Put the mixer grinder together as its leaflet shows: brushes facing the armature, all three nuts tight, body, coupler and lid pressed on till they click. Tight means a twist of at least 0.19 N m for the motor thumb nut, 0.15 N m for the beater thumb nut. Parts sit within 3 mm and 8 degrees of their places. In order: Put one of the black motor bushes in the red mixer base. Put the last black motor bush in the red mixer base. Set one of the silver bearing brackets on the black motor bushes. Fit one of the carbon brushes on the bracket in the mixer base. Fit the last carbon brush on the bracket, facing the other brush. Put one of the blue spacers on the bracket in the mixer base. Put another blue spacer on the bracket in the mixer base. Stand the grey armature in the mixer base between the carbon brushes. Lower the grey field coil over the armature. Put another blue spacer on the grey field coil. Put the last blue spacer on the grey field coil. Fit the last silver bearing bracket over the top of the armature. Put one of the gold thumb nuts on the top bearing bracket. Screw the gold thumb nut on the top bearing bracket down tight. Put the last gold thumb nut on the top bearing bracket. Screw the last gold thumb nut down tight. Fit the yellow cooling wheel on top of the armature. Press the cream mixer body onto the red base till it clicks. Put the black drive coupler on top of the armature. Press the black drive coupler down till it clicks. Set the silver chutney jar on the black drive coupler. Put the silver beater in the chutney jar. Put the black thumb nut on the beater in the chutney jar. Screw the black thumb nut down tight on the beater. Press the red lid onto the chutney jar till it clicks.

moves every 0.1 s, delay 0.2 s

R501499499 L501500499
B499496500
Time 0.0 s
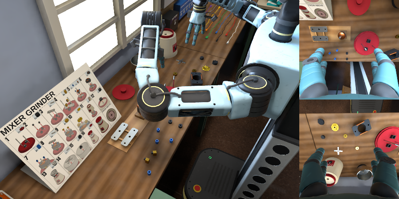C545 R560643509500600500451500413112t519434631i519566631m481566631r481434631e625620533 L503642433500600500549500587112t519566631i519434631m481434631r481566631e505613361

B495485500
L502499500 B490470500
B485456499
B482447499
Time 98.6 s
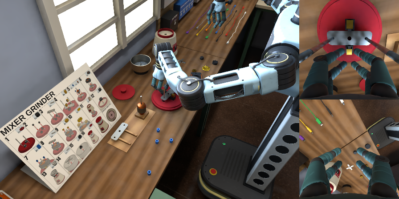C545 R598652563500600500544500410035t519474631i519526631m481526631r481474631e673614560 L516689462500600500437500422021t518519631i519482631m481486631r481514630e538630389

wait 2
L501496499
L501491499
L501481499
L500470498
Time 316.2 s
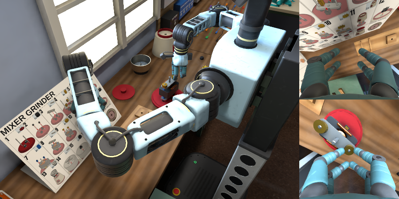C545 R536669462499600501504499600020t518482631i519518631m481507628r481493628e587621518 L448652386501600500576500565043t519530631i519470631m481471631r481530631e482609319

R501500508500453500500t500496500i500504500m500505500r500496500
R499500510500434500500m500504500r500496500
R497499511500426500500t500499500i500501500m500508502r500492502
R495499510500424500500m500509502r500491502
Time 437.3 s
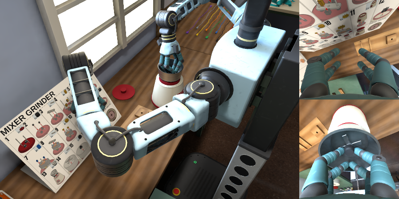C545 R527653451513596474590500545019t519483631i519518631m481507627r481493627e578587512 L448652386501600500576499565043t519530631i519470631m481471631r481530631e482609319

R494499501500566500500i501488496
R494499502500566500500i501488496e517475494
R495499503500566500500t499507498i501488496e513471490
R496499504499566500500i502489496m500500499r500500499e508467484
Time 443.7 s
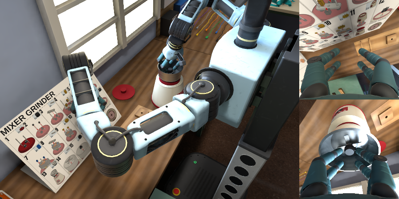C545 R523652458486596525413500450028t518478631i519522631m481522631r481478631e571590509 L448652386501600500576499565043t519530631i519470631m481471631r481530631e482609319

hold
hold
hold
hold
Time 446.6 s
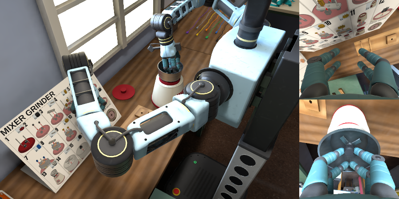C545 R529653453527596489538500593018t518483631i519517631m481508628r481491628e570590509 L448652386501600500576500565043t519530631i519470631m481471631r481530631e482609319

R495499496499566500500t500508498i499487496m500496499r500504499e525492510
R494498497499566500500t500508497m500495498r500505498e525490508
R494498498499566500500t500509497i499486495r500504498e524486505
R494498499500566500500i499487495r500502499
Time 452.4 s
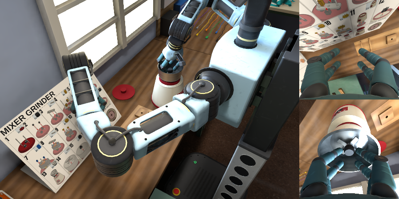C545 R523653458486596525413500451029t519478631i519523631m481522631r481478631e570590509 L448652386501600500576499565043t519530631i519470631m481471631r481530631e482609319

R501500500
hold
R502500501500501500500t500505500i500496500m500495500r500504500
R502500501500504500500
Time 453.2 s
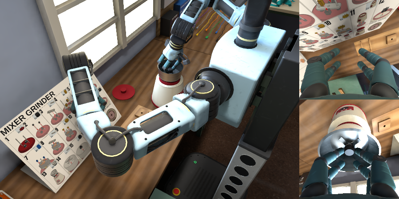C545 R523653458483596524419500441021t519482631i519520631m481518631r481482631e572591510 L448652386501600500576500565043t519530631i519470631m481471631r481530631e482609319

R508500501500563501500t500509497i500488496m500489496r500510496e485498488
R509500500500565501500m500490496r500510496e489496490
R509499499500566500500t500509497i500487496m500492497r500508497
R509499498500566500500r500504499
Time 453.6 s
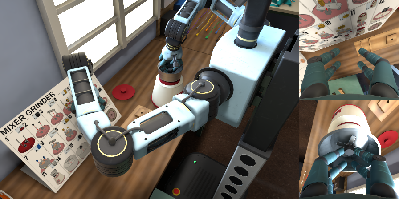C545 R525653459499596529400500496019t519483631i519518630m481510629r481489628e567590507 L448652386501600500576500565043t519530631i519470631m481471631r481530631e482609319

R508499497501566500500i500488496m500498500
R507499495501566500500i500489496m500499500r500501500
R506499494500566500500t500507497m500501500r500500501
R505499494500566500500t500507498i500491497m500501500r500499501e506501505
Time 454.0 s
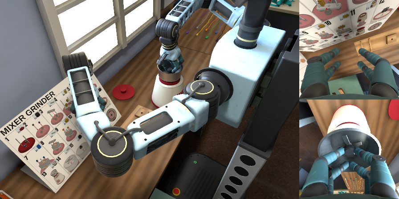C545 R528653458519596522423500564018t519484631i519518631m481506627r481492627e565590505 L448652386501600500576500565043t519530631i519470631m481471631r481530631e482609319

R504499493500566500500t500506498m500502500e510500508
R503499493500566500500i500492497r500499500e513498509
R502499493500566500500t500506498i500492498m500501501r500499500e516498511
R500499493500566500500e519497512
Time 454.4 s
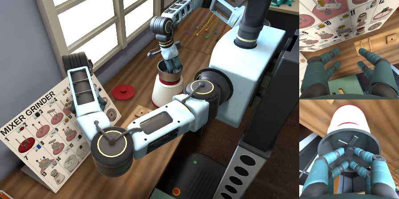C545 R529653455529596504484500599019t519483631i519518631m481508628r481492628e567591506 L448652386501600500576500565043t519530631i519470631m481471631r481530631e482609319

R499499494500566500500t500507498i500491497m500499500e521496512
R497499494500566500500r500501500e523495512
R496499495500566500500e524494511
R495499496499566500500t500506498i500492497m500501500r500499500e525492510
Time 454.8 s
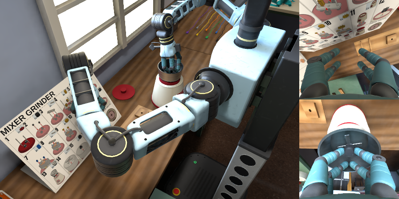C545 R529653453525596485554500584019t519483631i519518631m481508628r481491628e572590510 L448652386501600500576499565043t519530631i519470631m481471631r481530631e482609319

R495499497499566500500
R494499498500566500500t500505499i500493498m500502501r500497501
R494499500500566500500
R494499501500566500500t500506498i500492498m500499500r500501500
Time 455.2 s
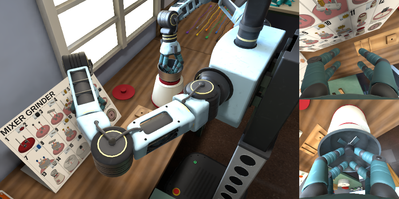C545 R526653451508596472596500528019t518483631i519518631m481509628r481490628e580587513 L448652386501600500576499565043t519530631i519470631m481471631r481530631e482609319

R494499502499566500500m500499500r500501500e517477496
R495499503499566500500t500505498i500493498m500501500r500500499
R496499504499566500500i500494498r500498500
R497499505500566500500t500504499i500495498m500503501r500497501
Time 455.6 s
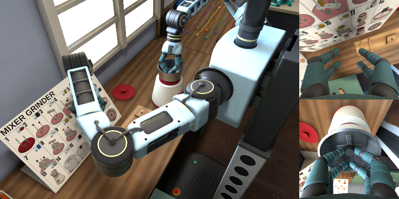C545 R523653451487596474590500457019t518483631i519519631m481508628r481490629e586582514 L448652386501600500576500565043t519530631i519470631m481471631r481530631e482609319

R497499506500566500500i500494498m500501501r500499501
R498499507500566500500t500506498i499490497m500498499r500503499
R499499507500563500500t500505498i500492498r500503499e489467470
R500499506500546500500t500502499i500497499m500499499r500501499
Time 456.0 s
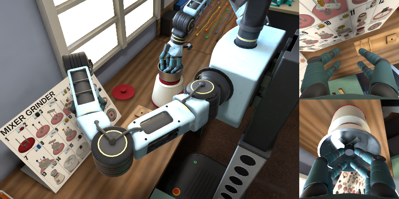C545 R521653453473596488540500408019t518483631i519519631m481511629r481488629e588572509 L448652386501600500576500565043t519530631i519470631m481471631r481530631e482609319

Rt500499500i500501500m500502501r500497501
Rt500497500i500504500m500505501r500494501
R502499501t500495500i500505500m500507501r500493501
R502500501500501500500t500496500
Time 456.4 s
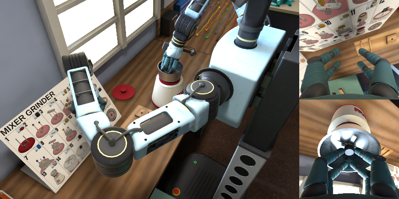C545 R521653455471596502493500400021t518482631i519520631m481510629r481489629e585564501 L448652386501600500576500565043t519530631i519470631m481471631r481530631e481609319

R502500500i500501500m500506501r500496501
Ri500499500m500506501r500496501
Rm500506501r500496501
R501499499500496500500r500496501
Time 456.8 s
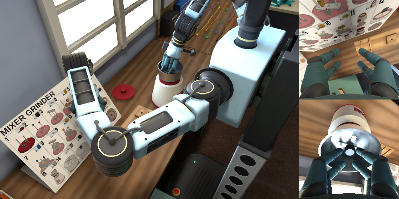C545 R521653455471596502491500400029t518478631i519523631m481516630r481483630e585564501 L448652386501600500576500565043t519530631i519470631m481471631r481530631e481609319

R501499499500490501500m500503501
R502499497500474500500
R502500496500459500500
R503500494500447500500
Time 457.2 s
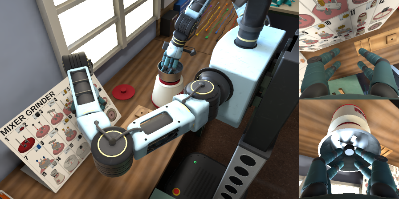C545 R521653455471596501497500400028t518478631i519522631m481521631r481479631e585564502 L448652386501600500576500565043t519530631i519470631m481471631r481530631e482609319

R504500494499441501500r500499500
R505500494499439501500
R505500495499442501500e500528517
R505500497500457501500
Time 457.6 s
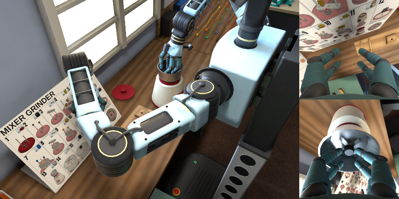C545 R522653453475596485550500414028t518478631i519522631m481522631r481478631e587572509 L448652386501600500576500565043t519530631i519470631m481471631r481530631e482609319

hold
hold
R501499500500497500500
R501499500
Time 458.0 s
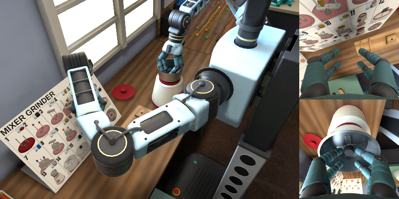C545 R523653451484596476583500444028t518478631i519522631m481522631r481478631e588579513 L448652386501600500576500565043t519530631i519470631m481471631r481530631e482609319

hold
hold
R501499500500504500500t500505500i500495500m500495500r500504500
R501499500500510500500
R500499502500524500500t500505500r500504500
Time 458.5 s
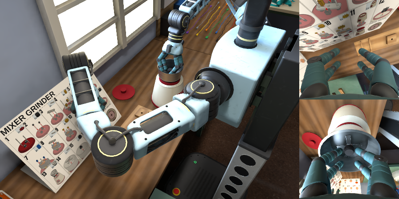C545 R523653451484596475584500445028t518478631i519522631m481522631r481478631e587579513 L448652386501600500576500565043t519530631i519470631m481471631r481530631e482609319

R498500503500538500500t500501500i500499500m500499500r500501500
R498500505500549500500t500504499i500495499m500496499r500504499
R498500505500554500500t500507497i500490496m500491497r500508497e498471480
R499499506500556500500t500509496i500486495m500488495r500512496
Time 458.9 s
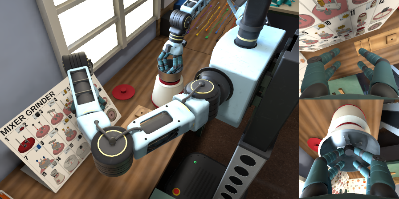C545 R522653452480596479571499429021t518482631i519519631m481518631r481482631e588576512 L448652386501600500576500565043t519530631i519470631m481471631r481530631e482609319

R500499506500553500500t500506498i500490497m500493498r500507498
R500499505500539501500t500501500i500497500m500502501r500498501
R501499503500523501500t500498501i500502501m500509503r500491503
Rt500496500i500504500m500511502r500489502
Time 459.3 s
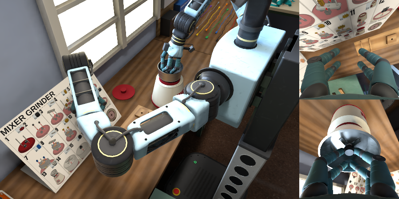C545 R521653454472596494519499402019t518483631i519518631m481508628r481491628e587567505 L448652386501600500576500565043t519530631i519470631m481471631r481530631e482609319

R501499501500503500500t500496500i500504500m500509501
Rm500506501
R501500500i500501500m500504501
Rr500498501
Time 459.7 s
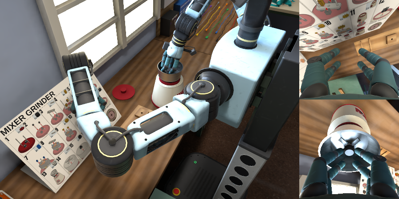C545 R521653455471596500499500400026t518479631i519521631m481518630r481481630e586565502 L448652386501600500576500565043t519530631i519470631m481471631r481530631e481609319

R502500500500499500500
R502500500500496500500m500501500
R502499499500490500500t501500500m500501500
R502499497500473500500
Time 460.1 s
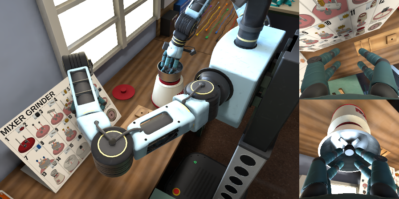C545 R521653455471596500500500400028t518478631i519523631m481521631r481478631e586565502 L448652386501600500576500565043t519530631i519470631m481471631r481530631e482609319

R503500495500455500500
R504500494500442500500
R505500494500436501500
R506500495500434501500e500531519
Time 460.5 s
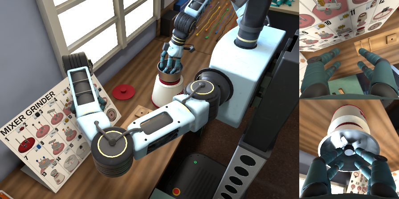C545 R521653453473596491531500405028t519478631i519523631m481522631r481478631e587568506 L448652386501600500576499565043t519530631i519470631m481471631r481530631e481609319

R507500495499433501500e495529514
R507500496499433501500
R508500497499437500500
R506500498499453500500
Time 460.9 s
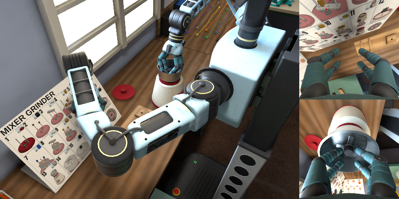C545 R523653451485596475586500448028t519478631i519523631m481522631r481478631e588578512 L448652386501600500576500565043t519530631i519470631m481471631r481530631e482609319

hold
hold
R502499500500497501500
hold
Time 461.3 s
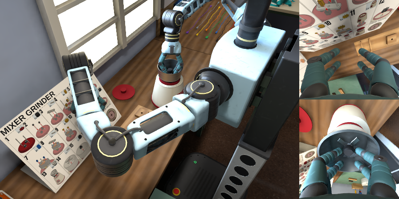C545 R525653451499595470600499495028t519478631i519523631m481522631r481478631e584584514 L448652386501600500576500565043t519530631i519470631m481471631r481530631e482609319

hold
hold
R501500500t500505500i500494500m500495500r500505500
hold
R501500499t500505500i500494500r500505500
